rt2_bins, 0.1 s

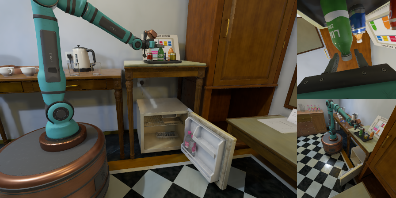R 824 -25 1013, 99 -12 -8, 12 99 -1, 48. Base. Camera 18 -961 967, 56 77 -31, 81 -59 0

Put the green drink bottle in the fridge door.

0 128 128 128 128 128 128 194 128 128 128
